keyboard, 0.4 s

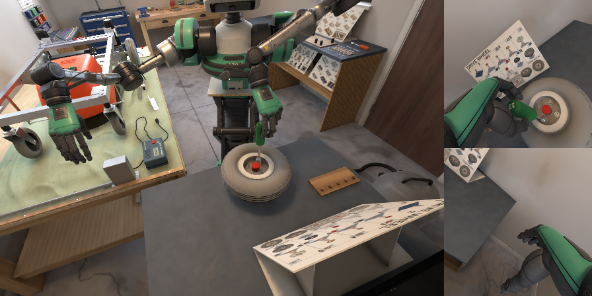R -448 408 471, 0 100 0, 39 0 -92, 95, tips 15 -8 124, 21 102 126, 4 102 125, -12 103 122, -27 100 104. L 99 434 536, -2 100 -1, -37 0 93, 39, tips 15 -20 125, 24 -74 126, 7 -74 126, -10 -40 66, -22 -39 60. Base. Camera 690, -5 69 73, 100 7 0

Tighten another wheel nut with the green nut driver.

L> f1 w1 q45 j1
